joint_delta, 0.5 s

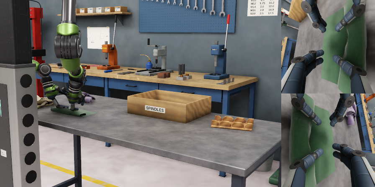R joints -40 -32 102 16 -57 16, 276 -38 44, 63 42 -65, 72 0 69, 23, tips 0 -21 146, 12 19 146, -12 19 147. L joints -34 -33 102 18 -59 9, 276 51 44, 62 -43 -66, -73 0 -69, 23, tips 0 20 146, 12 -19 147, -12 -19 147. Torso joints 839. Base. Camera -1076 -1496 458, 79 59 -17, 60 -80 0

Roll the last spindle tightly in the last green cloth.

R538517486505489462503t500497500i500500500m500500500 L533517486503491468503t500503500i500500500m500500500 B500500500
